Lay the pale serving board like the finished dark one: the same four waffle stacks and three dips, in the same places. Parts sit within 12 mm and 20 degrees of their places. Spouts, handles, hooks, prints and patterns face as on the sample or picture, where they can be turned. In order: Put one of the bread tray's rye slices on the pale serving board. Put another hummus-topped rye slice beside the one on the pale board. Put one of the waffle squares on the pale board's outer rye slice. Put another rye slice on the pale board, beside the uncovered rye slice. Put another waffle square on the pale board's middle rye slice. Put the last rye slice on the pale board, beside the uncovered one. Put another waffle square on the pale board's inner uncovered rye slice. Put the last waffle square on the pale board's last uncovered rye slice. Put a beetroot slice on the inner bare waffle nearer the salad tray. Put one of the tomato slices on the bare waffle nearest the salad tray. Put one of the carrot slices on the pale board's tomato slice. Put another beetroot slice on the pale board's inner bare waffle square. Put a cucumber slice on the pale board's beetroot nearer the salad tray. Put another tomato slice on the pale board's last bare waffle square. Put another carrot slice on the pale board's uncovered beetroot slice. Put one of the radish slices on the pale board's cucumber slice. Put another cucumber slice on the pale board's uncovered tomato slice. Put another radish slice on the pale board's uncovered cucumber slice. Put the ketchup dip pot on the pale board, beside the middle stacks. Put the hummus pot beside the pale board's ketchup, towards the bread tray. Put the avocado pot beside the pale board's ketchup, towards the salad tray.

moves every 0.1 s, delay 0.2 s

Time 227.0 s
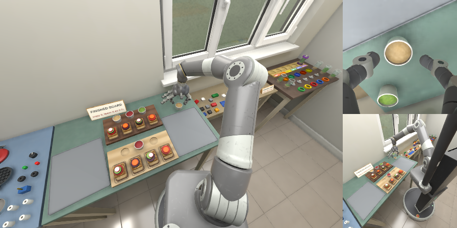C552 R514676415495600500400495507067t500454676i530624657m500544678r470624658e558562336

R500513500
R500515501
R500513501
R501511500
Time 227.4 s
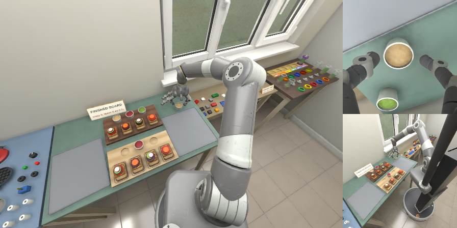C552 R514679415495600500400495507067t500454676i530624657m500544678r470624658e557563337

R501509500e504506503
R500505500
hold
hold
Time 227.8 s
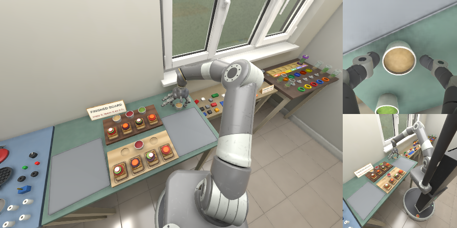C552 R514684415495600500400495507067t500454676i530624657m500544678r470624658e558566339

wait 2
Rt500509500m500491500
Rt500512500m500488500
Rt500512500m500488500
Rt500501499m500498499
